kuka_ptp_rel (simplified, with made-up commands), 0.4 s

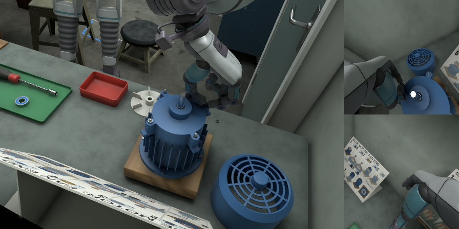R joints 84 37 -62 115 47 -97 64, 682 -69 364, 0 0 -100, 100 0 0, 119, tips 21 -14 152, 30 130 154, 6 130 155. L joints 66 58 -59 104 43 -110 118, 653 441 179, -1 -7 -100, -11 -99 7, 0, tips 24 -46 133, 27 -71 136, 9 -55 78. Torso joints 539. Base. Camera 1102 328 621, -68 6 -73, -3 99 12

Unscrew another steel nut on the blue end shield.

R: PTP_REL {A1 0.03, A2 -0.07, A3 -0.03, A4 -0.03, A5 -0.02, A6 -0.05, A7 0.02}
L: PTP_REL {A1 -0.02, A2 0.04, A3 0.01, A4 -0.03, A5 0.02, A6 0.07, A7 -0.03}
L: GRIP(0.5)
L: SET_thumb({thumb_x -1.0, thumb_y 5.0, thumb_z 2.0})
L: SET_index({index_x -1.0, index_y -7.0, index_z 3.0})
